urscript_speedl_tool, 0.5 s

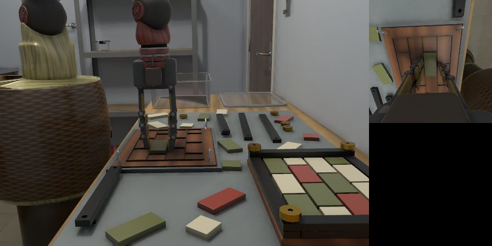R -64 219 742, 1 100 0, -100 1 3, 44. Camera 268, -1 24 97, 100 3 0

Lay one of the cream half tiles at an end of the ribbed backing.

speedl(in_tool([-0.024, -0.007, -0.050, 0.00, 0.00, 0.03]), a=5)
rq_move(170)
